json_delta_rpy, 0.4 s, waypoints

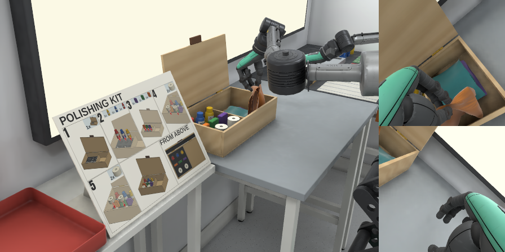R 492 -251 905, 18 1 -98, 98 9 18, 45, tips 15 17 124, 24 77 125, 6 77 125, -10 40 66, -21 39 59. L 564 6 944, -22 0 -98, -98 0 22, 0, tips 17 -36 124, 24 -50 125, 6 -49 124, -10 -43 56, -22 -41 51. Base. Camera -60 1272 1439, 52 -74 -42, -82 -58 0

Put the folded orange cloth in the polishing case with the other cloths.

{"right": {"rotation": {"roll": 0.0, "pitch": 0.0, "yaw": 0.2}, "thumb": {"thumb_x": 0.1, "thumb_y": -0.2, "thumb_z": 0.0}, "index": {"index_x": 0.0, "index_y": -0.3, "index_z": 0.0}, "middle": {"middle_x": -0.1, "middle_y": -0.5, "middle_z": -0.1}, "ring": {"ring_x": 0.0, "ring_y": 0.1, "ring_z": 0.2}, "little": {"little_x": 0.3, "little_y": 0.0, "little_z": 0.0}}, "left": {"position": {"x": 53.1, "y": 0.3, "z": -27.2}, "rotation": {"roll": -0.1, "pitch": 0.7, "yaw": 0.0}, "thumb": {"thumb_x": -0.6, "thumb_y": -14.6, "thumb_z": -5.1}, "index": {"index_x": -2.2, "index_y": 7.0, "index_z": -2.9}, "middle": {"middle_x": -0.3, "middle_y": 5.6, "middle_z": -3.2}, "ring": {"ring_x": -0.4, "ring_y": 0.4, "ring_z": -0.1}, "little": {"little_x": 0.5, "little_y": 0.5, "little_z": 0.3}}}
